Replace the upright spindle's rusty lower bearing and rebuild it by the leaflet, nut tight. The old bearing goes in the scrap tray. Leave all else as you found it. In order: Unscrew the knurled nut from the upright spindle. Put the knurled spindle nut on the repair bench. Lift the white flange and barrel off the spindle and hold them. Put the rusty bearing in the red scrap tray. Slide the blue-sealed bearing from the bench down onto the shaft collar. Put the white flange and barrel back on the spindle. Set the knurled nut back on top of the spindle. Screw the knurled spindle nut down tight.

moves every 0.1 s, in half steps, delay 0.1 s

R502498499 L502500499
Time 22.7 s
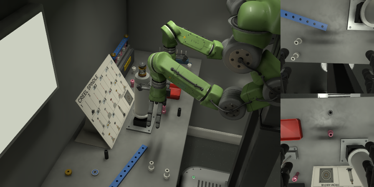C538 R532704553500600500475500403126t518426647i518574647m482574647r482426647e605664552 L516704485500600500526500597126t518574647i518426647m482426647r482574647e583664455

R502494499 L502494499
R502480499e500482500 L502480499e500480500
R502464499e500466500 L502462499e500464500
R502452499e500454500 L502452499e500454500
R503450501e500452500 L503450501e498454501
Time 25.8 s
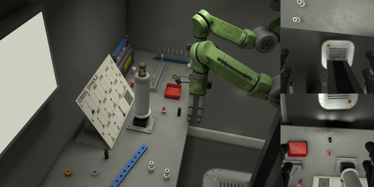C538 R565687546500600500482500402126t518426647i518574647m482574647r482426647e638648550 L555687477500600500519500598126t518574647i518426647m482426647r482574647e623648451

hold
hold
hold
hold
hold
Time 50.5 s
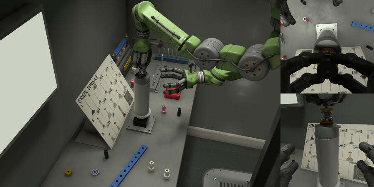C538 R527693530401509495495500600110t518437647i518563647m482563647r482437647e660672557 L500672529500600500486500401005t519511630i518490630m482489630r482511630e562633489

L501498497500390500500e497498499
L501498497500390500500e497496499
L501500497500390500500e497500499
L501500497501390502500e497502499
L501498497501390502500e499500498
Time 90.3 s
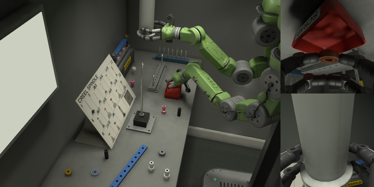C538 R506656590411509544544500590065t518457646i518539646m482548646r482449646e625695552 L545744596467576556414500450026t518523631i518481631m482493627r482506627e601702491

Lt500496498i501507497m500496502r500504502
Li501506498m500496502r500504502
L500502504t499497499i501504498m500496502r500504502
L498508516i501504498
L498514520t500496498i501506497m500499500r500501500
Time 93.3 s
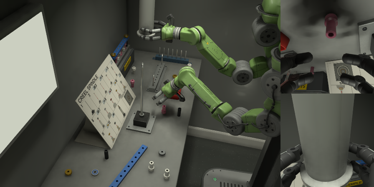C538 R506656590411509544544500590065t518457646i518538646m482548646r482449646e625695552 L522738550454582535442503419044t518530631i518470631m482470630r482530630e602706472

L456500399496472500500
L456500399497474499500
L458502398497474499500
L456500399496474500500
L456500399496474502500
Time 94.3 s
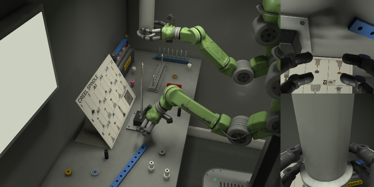C538 R506656590411509544544500590065t518457646i518539646m482548646r482449646e625694552 L497739496444583507487499401044t518530631i518470631m482470630r482530630e600706461

L438500413498474505500
L431500416498474505500
L428500421498474505500
L424500426499474507500
L420500427499474509500
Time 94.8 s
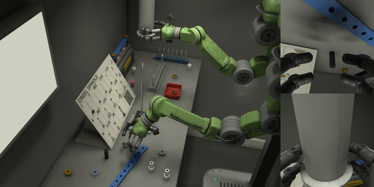C538 R506656590411509544544500590065t518457646i518539646m482548646r482449646e625694552 L478740472441581492511498401044t518530631i518470631m482470630r482530630e587704460

L421500429499474509500
L424500432499476509500
L429500438499480509500
L443500450500484506500
L459498465500488504500
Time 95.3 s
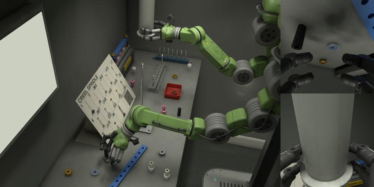C538 R506656590411509544544500590065t518457646i518539646m482548646r482449646e625694552 L457741454439577479532499405044t518530631i518470631m482470630r482530630e571698458

L479496481500492504500
hold
hold
hold
hold
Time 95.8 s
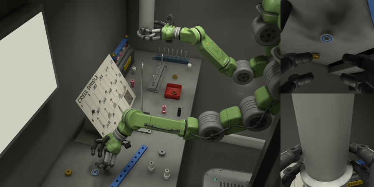C538 R506656590411509544544500590065t518457646i518539646m482548646r482449646e625694552 L453741450439575476537500407044t518530631i518470631m482470630r482530630e569696457

L503500501
hold
L503498501
L503498501
hold
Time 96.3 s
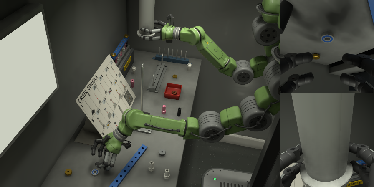C538 R506656590411509544544500590065t518457646i518539646m482548646r482449646e625694552 L453741450439575476537500407044t518530631i518470631m482470630r482530630e569696458

hold
L494512496
L484526492
L474538489
L472542490
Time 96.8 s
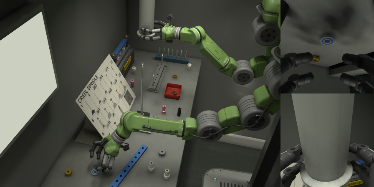C538 R506656590411509544544500590065t518457646i518539646m482548646r482449646e625694552 L450747449439576476537500407044t518530631i518470631m482470630r482530630e565695457

L479538491
L489528494
L497520497
L499516498
L501518497
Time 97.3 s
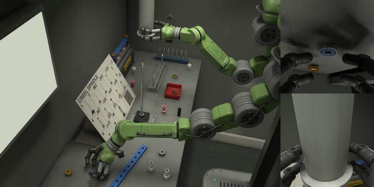C538 R506656590411509544544500590065t518457646i518539646m482548646r482449646e625694552 L446755448439575476537500407044t518530631i518470631m482470630r482530630e560692457

L500516500
Rt500544486i499439470m499436473r499567474
L504502498
hold
hold
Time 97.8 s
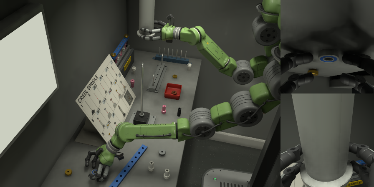C538 R506656590411509544544500590065t518457646i518539646m482548646r482449646e625694552 L445757448439575476537500407043t518530631i518471630m482470630r482530630e559692457

Lt500497500i500502500m500503500r500497500
Lt500491500i500508500m500508500r500492500
Lt500488500i500512500m500512500r500488500
Lt500490500i500512500m500511500r500489500
Lt500496500i500501501m500505500r500495500
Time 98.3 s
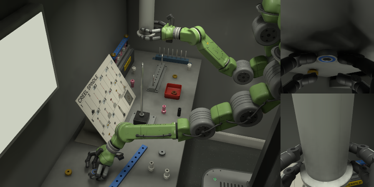C538 R506656590411509544544500590065t518457646i518539646m482548646r482449646e625694552 L445757448439575476537500407027t518521631i518478631m482480630r482520630e559692457

Lt500505499i500501500m500500499r500500499
Lt500502498i500507497m500504498r500496498
Lt500497496i500513494m500509495r500491495
Lt500493496i500515493m500513494r500487494
Li500512494m500509495r500491495
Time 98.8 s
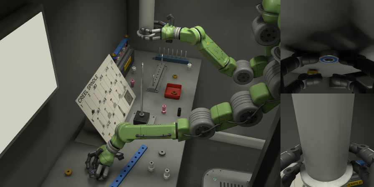C538 R506656590411509544544500590065t518457646i518539646m482548646r482449646e625694552 L445757448439575476537500407026t518523630i518481629m482489626r482511626e559692457

Lt501489496i500515494m500509497r500491497
Lt501488496i500516494
Lm500505500r500495500
L504500500
L504490500t500490496i500515493m500503499r500497499
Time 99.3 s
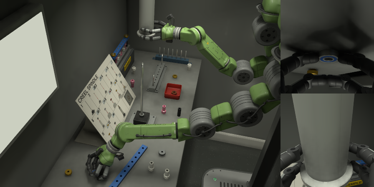C538 R506656590411509544544500590065t518457646i518539646m482548646r482449646e625694552 L445757447439575476537500407025t519522630i518481631m482494626r482506627e559692457

L505478502t499493497i500512495m500501500r500499500
L508464510500504500500t499495498i500509497m500497502r500503502
L516456517500508500500t500497499i500505498m500494503r500506503
L527442530501512502500t500497499
L536428539501516502500i500506498
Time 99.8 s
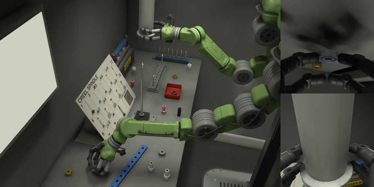C538 R506656590411509544544500590065t518457646i518539646m482548646r482449646e625694552 L449748452438575480531500405026t519523631i518480631m482489629r482511629e565695457

L541418548500518500500i500505498
L543412551500520500500
L542410554500520500500i500506498
L542408554500522500500t500495498i500508497m500502499r500498499
L543408551500522500500t500493497i500510495m500504497r500496497
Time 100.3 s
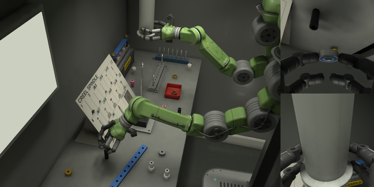C538 R506656590411509544544500590065t518457646i518539646m482548646r482449646e625694552 L460725466434575491513500401026t518523631i518481631m482488629r482512629e575697459

L544408553499522498500i500511495m500505497r500495497
L544410553499520498500t500493497
L544408553500520500500
L544410553502520499500i501510496m500500501r500500501
Ri499439470m499436472r499566474 L544408553502522499500t500495497i501509496m500498501r500502501
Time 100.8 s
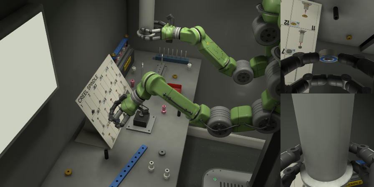C538 R506656590411509544544500590065t518457646i518539646m482548646r482449646e625694552 L471701480434575504494500400025t518522631i518481631m482492627r482508627e578693462

L544408553500522500500t500496498i501507497m500497502r500503502
L544410553499522498500i501506497m500496501r500504501
L544408553499522498500t500497499i501505498m500497502r500503502
L543408551500520500500m500497501r500503501
L543410551500520500500i501506497m500499500r500501500
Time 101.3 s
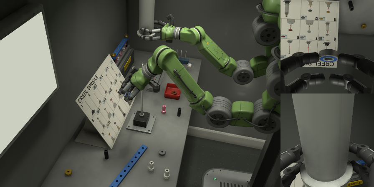C538 R506656590411509544544500590065t518457646i518539646m482548646r482449646e625694552 L483677495436575517475500403026t518523631i518480631m482488629r482512629e576683467

L544410553502522499500t500495498i501508497m500501499r500499499
L543416562502520499500t500494497i501509496m500503498r500497498
L541428572500516500500t500492497i501511495m500505498r500495498
L536452587500512500500t501494497i501509496m500503499r500497499
L530474594t501496498i501507497m500499501r500501501
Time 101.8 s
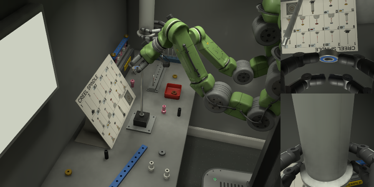C538 R506656590411509544544500590065t518457646i518539646m482548646r482449646e625694552 L493657515440575527459500409026t518522631i518481631m482492627r482508627e574670476

Re498502501 L522494584500502500500e514480540
L515508567t500497499i501506498m500497502r500503502
L512522538r500502501
L506528515i501505498m500498501
Ri499439470m499436472r499566474 L503518501i501505497r500501500
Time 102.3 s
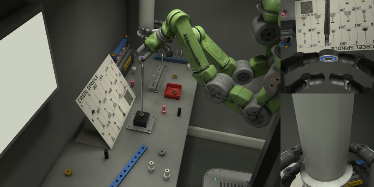C538 R506656590411509544544500590065t518457646i518539646m482548646r482449646e625694552 L496661530440575527459500409026t519523631i518481631m482489629r482511629e577669483

Ri499439470m499436472r499566474 L503506497i501505497
Ri499439470m499436472r499566474 Lt500496498i501505498
Ri499439470m499436472r499566474
Ri499439470m499436472r499566474 Lt500495498i501506498m500501499
Ri499439470m499436472r499566474 Li501507497r500499499
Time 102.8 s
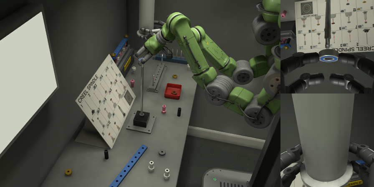C538 R506656590411509544544500590065t518457646i518539646m482548646r482449646e625694552 L496662530440575527459500409026t519523631i518481631m482488629r482512629e578670482

Ri499439470m499436472r499566474 Li501507497m500502499
Ri499439470m499436472r499566474 L502498495i501508497
Ri499439470m499436472r499566474 Li501508497r500499500
Ri499439470m499436472r499566474 Li501508497
Ri499439470m499436472r499566474 Li501507497
Ri499439470m499436472r499566474 Li501507497
Ri499439470m499436472r499566474 L506500498i502506497m500499500r500501500
Ri499439470m499436472r499566474 L506504500i502506497
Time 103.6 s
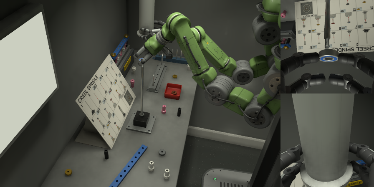C538 R506656590411509544544500590065t518457646i518539646m482548646r482449646e625694552 L497662530440575527459500409026t519523631i518481631m482490628r482511628e578671482

Ri499439470m499436472r499566474 L507506501i502506498m500499501r500501501
Ri499439470m499436472r499566474 L506508500i502506498
Ri499439470m499436472r499566474 L504508498i502506497
Ri499439470m499436472r499566474 L504510498i502507497
Ri499439470m499436472r499566474 L504510498i502506497
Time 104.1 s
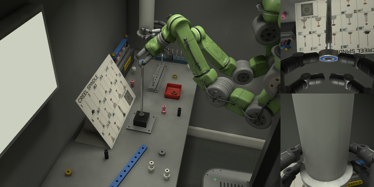C538 R506656590411509544544500590065t518457646i518539646m482548646r482449646e625694552 L497665531440575527459500409026t519523631i518481631m482489629r482512629e579673482

Ri499439470m499436472r499566474 L503510497i502506498
Ri499439470m499436472r499566474 L503510497i502506498
Ri499439470m499436472r499566474 L503508497t500496499i502506498
Ri499439470m499436472r499566474 Li502506498m500499500
Ri499439470m499436472r499566474 Li502506497
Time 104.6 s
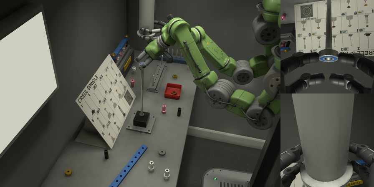C538 R506656590411509544544500590065t518457646i518539646m482548646r482449646e625694552 L497667530440575527459500409026t519523632i518480631m482488629r482512629e579675482

Ri499439470m499436472r499566474 Li502506497
Ri499439470m499436472r499566474 Li502506497
Ri499439470m499436472r499566474 L502502499t500496498i502506498
Ri499439470m499436472r498566474 L502518499i502506498
Ri499439470m499436472r498566474 L503534497i502506498m500501500
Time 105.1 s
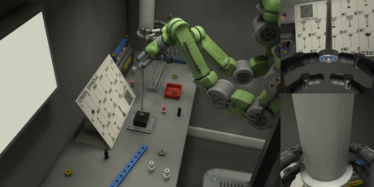C538 R506656590411509544544500590065t518457646i518539646m482548646r482449646e625694552 L497669531440575527459500409026t519523632i518480631m482488629r482512629e580676481

Ri499439470m499436472r498566474 L503546497i502506497
R501496493i499439470m499436472r498566474 L504552498i502506497
R499496483500496500500i499439470m499436472r498566474 L504566498i502506497
R498496468500494500500i499439470m498436472r498566474 L503578497i502506498
R493496453501490502500i499439470m498436472r498566474 L503592497i502506498
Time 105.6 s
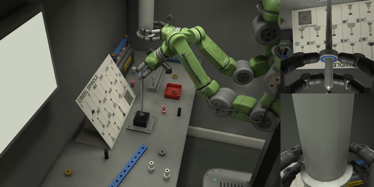C538 R505656587410509542542500591065t518457646i518539646m482548646r482449646e625694551 L497686531440575527459500409026t519523631i518481631m482489629r482512629e584686478

R490496439501486502500i499439470m498436472r498566474 L504600498i502506498
R488496423500484500500i499439470m498436472r498566474 L504602498i502506498
R487496410500482500500i499439470m498436472r498566474 L504602498i502505498
R488496403500478500500i499439470m498436472r498566474 L504602498i502505498m500499500
R492496397500476500500i498438470m498436472r498566474 L504602498i502506497m500500499
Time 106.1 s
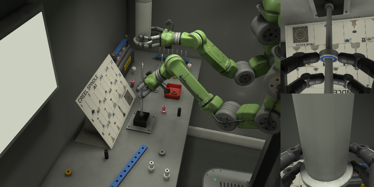C538 R501656565404509528528500596065t518457646i518539646m482548646r482449646e625694549 L497714531440576527459500409026t519523631i518481631m482488629r482512629e592699473

R496496396500478500500i498438470m498436472r498566474 L502594499t499495498i502506497m500501499r500499499
R501496398501478502500i498439470m498436472r498566474 L504584498i502507496
R504496405501478502500i498438469m498436472r498566474 L504566498i502507497
R508496414500480500500i498438469m498436472r498566474 L502548499i502507497
R509496427500484500500i498438469m498436472r498566474 L502532499i502506497m500499500
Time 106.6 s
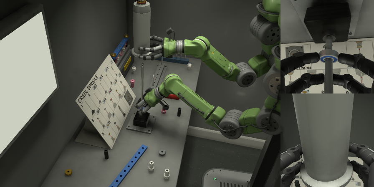C538 R501656539401509509509500600065t518457646i518539647m482548646r482449646e625695547 L497735531440575527459500409025t518523632i518481631m482489628r482511628e596705470

R508496440500486500500i498439469m498436472r498566474 L504526498t501496498i502505498m500499501r500501501
R506496456500490500500i498439469m498436472r498566474 L504524498i502505498
R504496472500494500500i498439469m498436472r498566474 L502520499i502505498
R504496488i498438469m498436472r498566474 L502510499t500496498i502505498
R505496496499498503500i498438469m498436472r498566474 Li502506498
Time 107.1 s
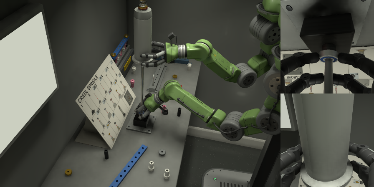C538 R501656528400509501501499600065t518457646i518539647m482548646r482449646e625694545 L497741530440575527459500409026t519522631i518481631m482488629r482512629e597707469

Ri498438469m498436472r498566474 Li502507497m500501499r500499499
R503496501i498439469m498436472r498566474 Lt500495498i502508497m500502499r500498499
Ri498439469m498436472r498566474 Lt500494497i502509496m500503498r500497498
Ri498438469m498436472r498566474 Li502509496
Ri498438469m498436472r498566474 Lt500493497i502510496m500503499r500497499
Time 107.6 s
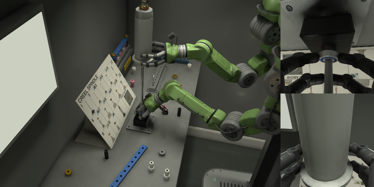C538 R502656528400508501501500600065t518457646i518539647m482548646r482449646e625695546 L497741530440575527459500409025t519522631i518481631m482491628r482509628e597707469

R503502501i498438469m498436472r498566474 Lt500497499i501505498m500501500r500499500
R502512504i498438469m498436472r498566474 Lt500500501i500501500m500499501r500501501
R500522504499500503500i498439469m498436472r498566474 L502500499t500501500i500499500m500497501r500503501
R501528502i498438469m498436472r498566474 L502498499t500502500i500498500m500496501r500504501
R503530501i498439469m498436472r498566474 L511496495t500503499i500497500m500496500r500504500
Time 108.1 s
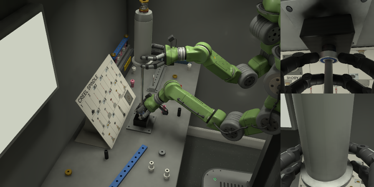C538 R501661529400507501501500600065t518457646i518539647m482548646r482449646e627697546 L497741530440575527459500409028t519524631i518480631m482489628r482510628e597707469

R504528500i498439469m498436472r498566474 L530494488t500503499i500497500m500496500r500504500
R504532498i498439469m498436472r498566474 L549496478t500507500i500492500m500487501r500513501
R504540498i498438469m498436472r498566474 L561494468501498497500t500510502i500488502m500481502r500519502
R504556498i498439469m498436472r498566474 L559496454500494489500t500510506i500486506m500480507r500522507
R504574498i498439469m498436472r498566474 L548500437500488478500i500491504r500515506
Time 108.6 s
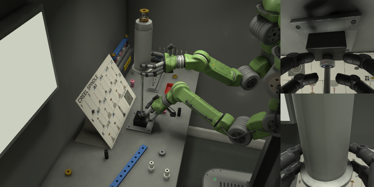C538 R501673529400507501501500600065t518457646i518539647m482548646r482449646e631700548 L509740523442577526460502408050t519534633i518468633m482472631r482529631e606709462

R502588499i498438469m498436472r498566474 L534502425500482468500t500502503r500507505
R501596502i498438469m498436472r498566474 L527500419499476461500
R503592501i498439469m498436472r498566474 L524500417497474460500t500499499
R504584498i498439469m498436472r498566474 L523502415494472459500t500499499m500499500
R504568498i498439469m498437472r498566474 L521502415492472460500
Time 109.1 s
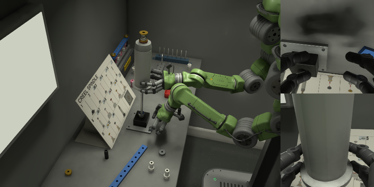C538 R501698529400507501501500600065t518457646i518539647m482548646r482449646e637707549 L518741502466593516482510402056t519536636i518464636m482465636r482536636e605706460

R502550499i498439469m498437472r498566474 L522500417492472460500
R502528499i498438469m498437472r498566474 L521500420491472463500
R502510499i498439469m498437472r498566474 L519502425489474468500
Ri498439469m498437472r498566474 L517502437489478472500
R504498500i498439469m498437472r498566474 L514500451491482478500
